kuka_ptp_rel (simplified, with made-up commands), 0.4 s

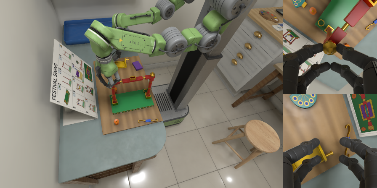R joints -15 -28 80 43 26 -89 62, 535 -73 119, 33 9 -94, 89 -37 28, 34, tips 18 -25 146, 18 25 147, -18 25 146, -18 -25 146. L joints 5 10 71 32 60 -148 2, 576 241 261, -1 0 -100, -61 80 1, 19, tips 19 17 147, 18 -18 147, -18 -6 143, -18 8 143. Torso joints 802. Base. Camera 579 673 813, -21 -51 -84, -96 27 8

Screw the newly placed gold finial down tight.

R: PTP_REL {A1 -0.01, A2 0.06, A3 -0.16, A4 -0.50, A5 -0.31, A6 0.77, A7 -0.30}
L: PTP_REL {A1 -1.82, A2 0.17, A3 -1.97, A4 2.12, A5 0.16, A6 -0.43, A7 -47.29}
L: GRIP(3.8)
SET_torso({t1 3.5})
